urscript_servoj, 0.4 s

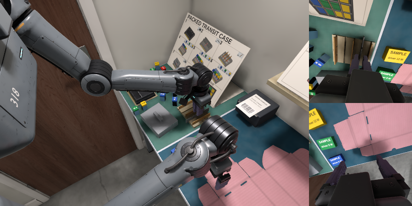R joints -2 -1 -10 103 -5 -102 15, 414 -168 134, 0 0 -100, 0 -100 0, 94. L joints 22 -10 -14 58 24 -81 0, 534 104 51, 0 0 -100, 11 -99 0, 14. Torso joints 595. Base. Camera 239 -351 739, 15 64 -75, 92 -37 -13
servoj([-0.0289, -0.0118, -0.1768, 1.8050, -0.0813, -1.7793, 0.2559]) # right
rq_move(0) # right
servoj([0.3899, -0.1756, -0.2440, 1.0101, 0.4131, -1.4175, -0.0050]) # left
rq_move(217) # left
set_torso([0.595])
set_base([0.000, 0.000, 0.0000])

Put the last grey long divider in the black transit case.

servoj([0.3952, -0.1814, -0.2271, 0.9747, 0.4004, -1.3849, -0.0044]) # left
set_base([0.000, 0.000, -0.0002])
